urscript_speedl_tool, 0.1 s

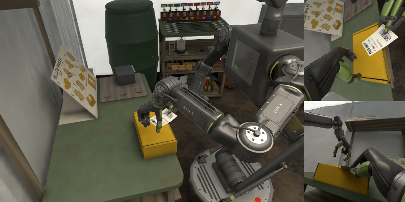R 61 643 787, -50 28 -82, -43 -90 -5, 0, tips 15 39 124, 17 50 125, 6 44 66, -10 42 59, -22 41 53. L -19 599 643, 1 98 -22, 66 -17 -73, 51, tips 15 -14 124, 24 -82 126, 6 -79 125, -10 -40 67, -22 -39 59. Base. Camera 1504, -2 59 81, 100 3 0

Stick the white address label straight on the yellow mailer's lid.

speedl(in_tool([0.019, 0.077, 0.002, 0.00, 0.00, 0.00]), a=5) # right
rq_move(254) # right
set_thumb([0.000, 0.000, 0.000]) # right
set_index([0.000, 0.000, 0.000]) # right
set_middle([0.000, 0.000, 0.000]) # right
set_ring([0.000, 0.000, 0.000]) # right
set_little([0.000, 0.000, 0.000]) # right
speedl(in_tool([-0.061, 0.029, -0.005, -0.01, 0.02, -0.04]), a=5) # left
rq_move(122) # left
set_thumb([0.000, 0.000, 0.000]) # left
set_index([0.000, 0.000, 0.000]) # left
set_middle([0.000, 0.000, 0.000]) # left
set_ring([0.000, 0.000, 0.000]) # left
set_little([0.000, 0.000, 0.000]) # left
set_base([0.000, 0.000, 0.00])
